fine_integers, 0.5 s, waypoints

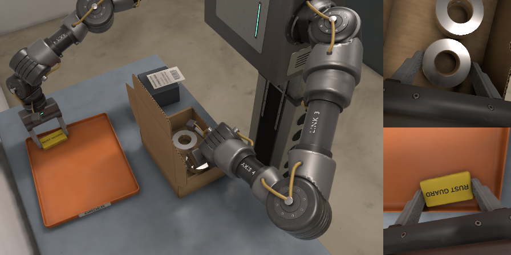R 684 -204 878, -3 24 -97, 100 9 -1, 78. L 328 121 890, 2 -47 -88, -100 -4 0, 79. Base. Camera 675 690 1805, -32 -57 -76, -86 51 -2
68362,-20380,87825,-19908,-21747,-2390,7802,32754,12087,89050,19888,-19077,4990,7946,0,0,0

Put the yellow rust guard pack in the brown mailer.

68386,-20402,87710,-19817,-21820,-2395,6852,32749,12136,89030,19797,-19142,4946,9476,29,0,-1
